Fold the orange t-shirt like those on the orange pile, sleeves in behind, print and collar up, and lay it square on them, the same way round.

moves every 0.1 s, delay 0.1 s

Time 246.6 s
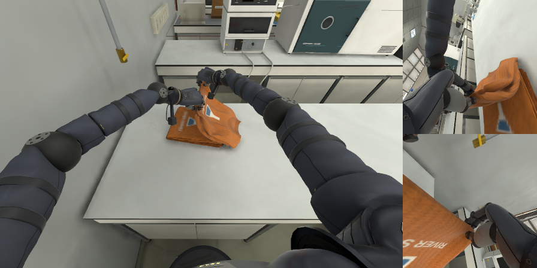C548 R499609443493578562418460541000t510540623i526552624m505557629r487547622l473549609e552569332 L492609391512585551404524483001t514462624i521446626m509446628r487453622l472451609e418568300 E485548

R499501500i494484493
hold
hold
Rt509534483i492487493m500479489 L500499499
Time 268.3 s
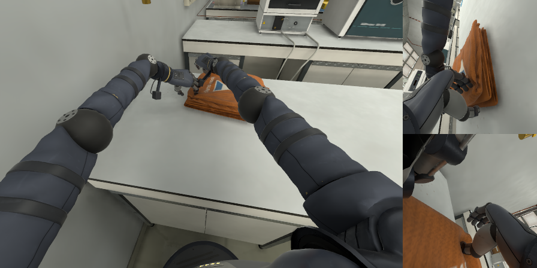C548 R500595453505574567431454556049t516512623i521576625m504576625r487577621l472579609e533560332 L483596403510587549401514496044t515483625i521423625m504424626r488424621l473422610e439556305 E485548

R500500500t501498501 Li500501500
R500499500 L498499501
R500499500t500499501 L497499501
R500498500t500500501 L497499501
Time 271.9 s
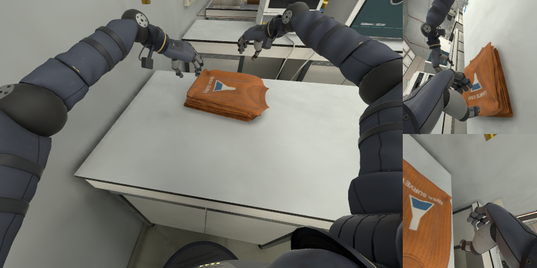C548 R549563428506589545423475559044t515517624i521576625m504576625r487577621l472579609e593539322 L486567391511590543401514495044t515483625i521424625m504424626r488424621l473422610e424541303 E485548

R523496487496499499500e513494489 L503494494
R523496487496500499500e512496491 L504495494499501500500
R521496487496500499500e511498491 L504495494
R520497488496500499500 L503495494499500500500
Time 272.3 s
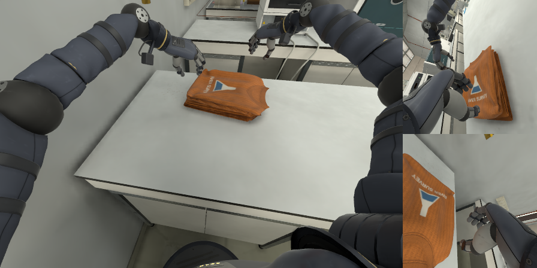C548 R559561422507591540422480560044t515517624i521576625m504576625r487577621l472579609e599538317 L487565389511591541401514496044t515483625i521424625m504424626r488424621l473422610e424540302 E485548

R519497489497499499500 L503496495
R518498489497499499500 L503497495499500500500
R517498489497500499500 L503497496
R515498490497500500500 L503497496499500499500
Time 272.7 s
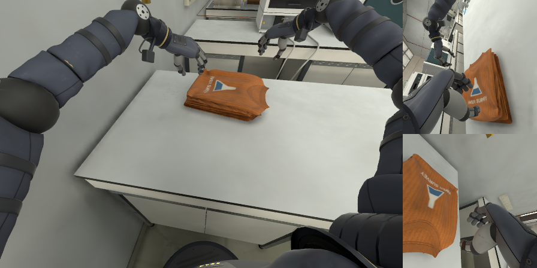C548 R566560418508593537422483560044t515517624i521576625m504576625r487577621l472579609e604537314 L489563387511591540401513495044t515483625i521424625m504424626r488424621l473422610e423538302 E485548

R514498492497500500500 L503497496
R512499493 L502498497499500500500
R507500496499500499500 L501499498
hold
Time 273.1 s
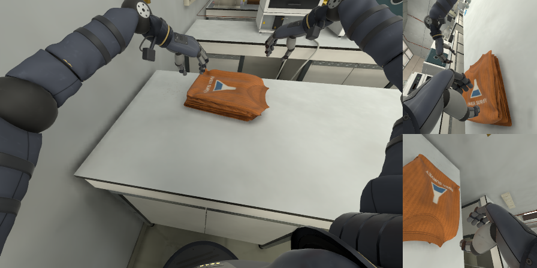C548 R573560414508594533421486560044t515517624i521576625m504576625r487577621l472579609e606537311 L490562385511592538401514495044t515483625i521424625m504424626r488424621l473422610e423538302 E485548

R500500500
hold
hold
Rt515506500i501511500m500504501
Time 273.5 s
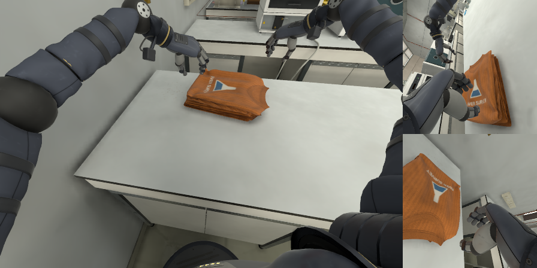C548 R573560414509594533421486560044t515517624i521576625m504576625r487577621l472579609e607537311 L490562385511592538401514495044t515483625i521424625m504424626r488424621l473422610e423538302 E485548

Rt541528493i502535495m500521503r500512502l499504500
Rt552549477i504553483m500547498r498537497l496513498
Rt537564461i504549476m500560485r496556485l491529489
Rt505562455i503529482m500548480r496548480l490534482
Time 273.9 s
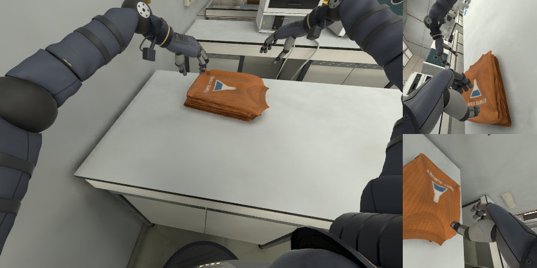C548 R573560414509594533421486560049t564551613i524620616m504610628r486602622l470588608e606537311 L490562385511592538401514495044t515483625i521424625m504424626r488424621l473422610e423538302 E485548

Rt486543468r498526484l492529480
Rt487520485i501507492m500511491r499510491
Rt492507497i501505494m500509491r499508492l499507493
R499500500t496502499l500502497
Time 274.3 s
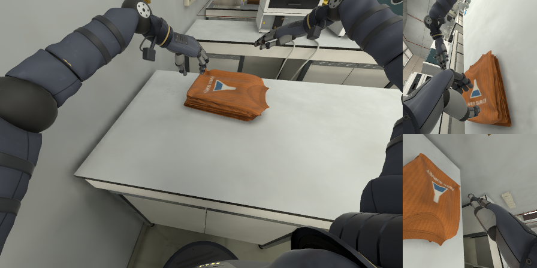C548 R573560414509594533421486560026t559603574i526641600m504648608r483640603l460621587e606537311 L490562385511592538401514495044t515483625i521424625m504424626r488424621l473422610e423538302 E485548

R495504502500501502500t497501501
R491508505500502503500
R488511508500502503500
R486513509500503503500
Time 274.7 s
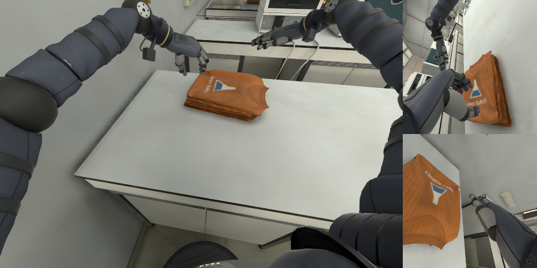C548 R570562415507594533423484562030t556604575i527644597m504654602r482645597l460622585e606538312 L490562385511592538401514495044t515483625i521424625m504424626r488424621l473422610e423538302 E485548

R483515510500503504500t501500500
R482515510500503505500
R481516510500504505500
R479517511501504505500e492504508
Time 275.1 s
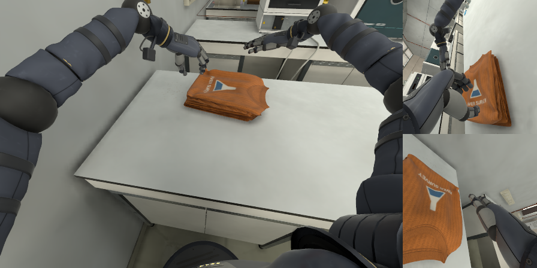C548 R564568419503595532426480565030t557603575i527644597m504654602r482645597l460623585e603540315 L490562385511592538401514495044t515483625i521424625m504424626r488424621l473422610e423538302 E485548

R478518511501504505500t498501500e492503506
R477518511500505506500
R476518511500505506500
R476518511501504506500t501500500
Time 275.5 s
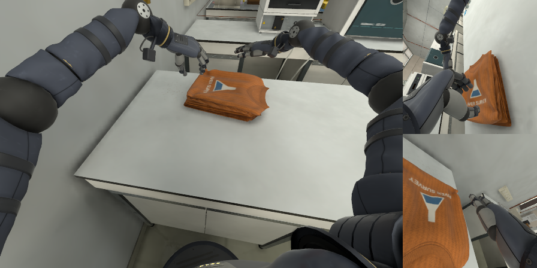C548 R553576424496595532434474570030t556604575i527644597m504654602r482645597l460623585e599542318 L490563385511592538401514495044t515483625i521424625m504424626r488424621l473422610e423538302 E485548

R476519511501504506500
R475518511500505506500
R475517511500505506500t499500500
R474518510501505506500t498501500
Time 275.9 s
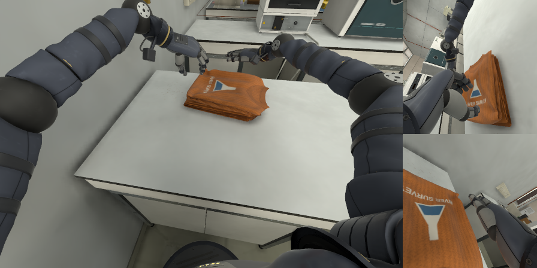C548 R542584429490594533441468574030t558603574i527644597m504654602r482645597l460623585e593546323 L490562385511592538401514495044t515483625i521424625m504424626r488424621l473422610e423538302 E485548

R475517510501505506500
R476517509500504505500t500501500
R476515508500503504500t500500499
R476515508501503503500t501500500
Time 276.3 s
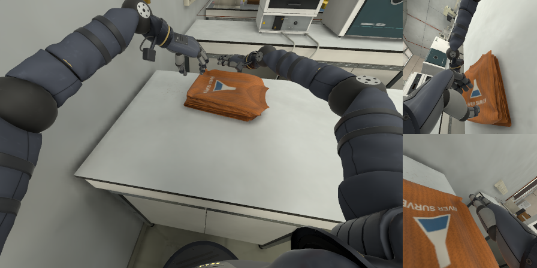C548 R531592433484593533449463578030t556604574i527644597m504654602r482645597l460623585e586550327 L490562385511592538401514495044t515483625i521424625m504424626r488424621l473422610e423538302 E485548

R477513508501503503500t499500500e481502508
R478513506500502503500
R480510506501502502500
R481511505501502502500t498501500
